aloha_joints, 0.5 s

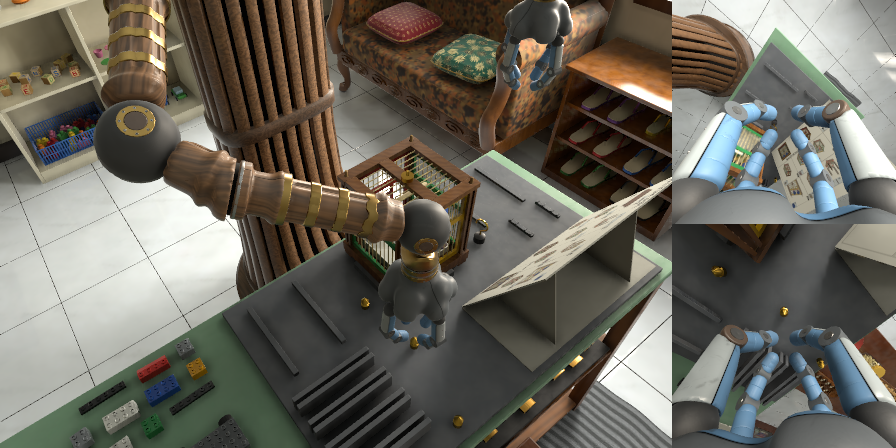R joints 36 70 -110 84 71 -69 60, 695 -162 131, 0 0 -100, 100 -8 0, 30, tips 0 -25 178, 25 0 179, 0 25 179, -25 0 179. L joints 84 72 -99 135 70 -96 -44, 459 363 341, 0 0 -100, 9 100 0, 36, tips 0 28 179, 28 0 179, 0 -28 179, -28 1 178. Torso joints 540. Base. Camera 1054 -528 973, -58 35 -73, 58 81 -7
[1.468, 1.259, -1.733, 2.355, 1.230, -1.675, -0.763, 0.19, 0.000, 0.028, 0.179, 0.028, 0.000, 0.179, 0.000, -0.028, 0.179, -0.028, 0.001, 0.178, 0.628, 1.225, -1.915, 1.469, 1.237, -1.210, 1.041, 0.16, 0.000, -0.025, 0.178, 0.025, 0.000, 0.179, 0.000, 0.025, 0.179, -0.025, 0.000, 0.179, 0.540, 0.000, 0.000, 0.000]

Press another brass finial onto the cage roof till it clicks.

[1.468, 1.258, -1.734, 2.355, 1.228, -1.674, -0.763, 0.18, 0.000, 0.028, 0.179, 0.028, -0.001, 0.178, 0.001, -0.028, 0.178, -0.028, 0.000, 0.179, 0.578, 1.142, -1.959, 1.375, 1.182, -1.136, 1.049, 0.16, 0.000, -0.025, 0.178, 0.025, 0.000, 0.179, 0.000, 0.025, 0.179, -0.026, 0.000, 0.178, 0.541, 0.000, 0.000, 0.000]
